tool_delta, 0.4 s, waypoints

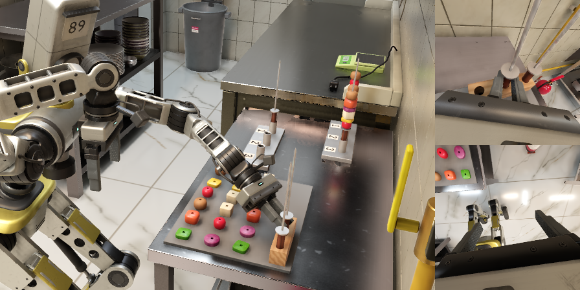R -203 536 902, 0 100 0, -14 0 -99, 110. L 198 731 1014, 64 47 -60, -68 0 -73, 17. Base. Camera 812, 2 46 89, 100 -5 0

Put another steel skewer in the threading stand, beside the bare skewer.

R500500500 L552482452501500499493 B500500500
